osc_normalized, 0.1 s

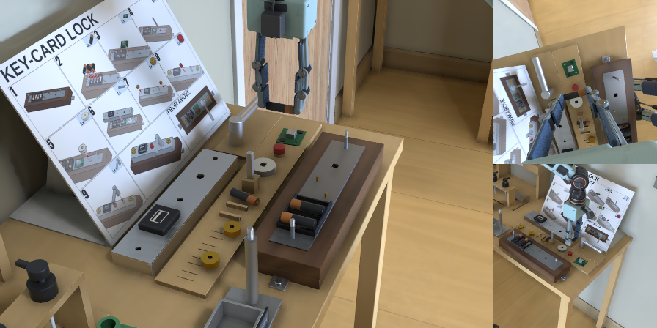R 454 -391 121, 1 -1 -100, -99 17 -1, 49. Base. Camera 282 591 668, 19 -80 -56, -98 -21 -3

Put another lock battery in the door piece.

[-0.065, 0.155, 0.000, -0.003, 0.000, -0.008, 0.37, 0.000, 0.000, 0.000]
